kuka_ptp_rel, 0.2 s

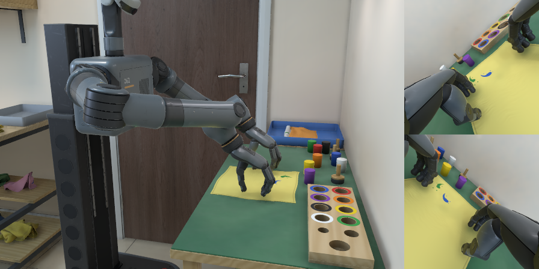R joints 66 66 -72 108 -128 58 -120, 557 -114 785, 1 0 -100, 99 13 1, 41, tips 17 18 124, 26 76 125, 6 76 124, -15 76 121. L joints 36 41 -52 118 20 -85 66, 551 74 785, 1 0 -100, -100 2 -1, 38, tips 17 -20 123, 26 -74 125, 6 -75 125, -15 -75 121. Torso joints 530. Base. Camera 741 -1118 1220, -31 91 -26, 95 32 -1

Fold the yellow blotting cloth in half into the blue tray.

R: GRIP(60.4)
R: SET_thumb({thumb_x 0.0, thumb_y -2.9, thumb_z 0.0})
R: SET_index({index_x 0.2, index_y 3.3, index_z 0.0})
R: SET_middle({middle_x 0.0, middle_y 3.3, middle_z 0.0})
R: SET_ring({ring_x -0.4, ring_y 4.2, ring_z 0.1})
L: GRIP(60.0)
L: SET_thumb({thumb_x 0.0, thumb_y 3.6, thumb_z 0.0})
L: SET_index({index_x 0.4, index_y -4.7, index_z 0.1})
L: SET_middle({middle_x 0.0, middle_y -4.5, middle_z 0.1})
L: SET_ring({ring_x -0.4, ring_y -5.8, ring_z 0.1})
